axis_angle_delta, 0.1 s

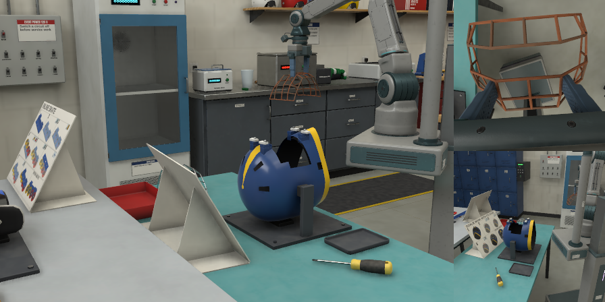R 502 -170 1175, 0 -1 -100, -23 -97 1, 82. Base. Camera -342 1874 1331, 50 -84 -22, -86 -51 -1

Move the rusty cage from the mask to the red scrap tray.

position: 0.0 0.0 0.1; rotation: -0.27 -0.96 -0.11 0.1; gripper: 7.5
base: 1.3 0.0 -0.2
